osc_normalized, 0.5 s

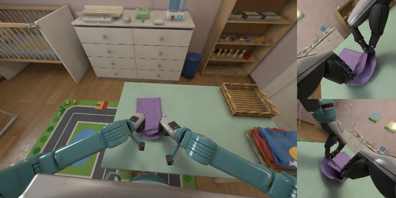R 349 -34 866, 13 22 -97, 88 42 21, 0, tips 15 41 126, 22 48 125, 5 48 126. L 366 61 840, 4 -11 -99, -97 24 -7, 0, tips 16 -35 125, 22 -50 126, 5 -50 125. Base. Camera 136 6 1374, 61 5 -79, 9 -100 0

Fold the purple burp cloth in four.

[0.020, 0.000, 0.022, -0.015, 0.012, 0.000, 1.00, 0.000, 0.000, 0.000, 0.000, 0.000, 0.000, 0.000, 0.000, 0.000, 0.011, 0.001, 0.015, -0.001, 0.007, 0.000, 1.00, 0.000, 0.000, 0.000, 0.000, 0.000, 0.000, 0.000, 0.000, 0.000, 0.000, 0.000, 0.000]
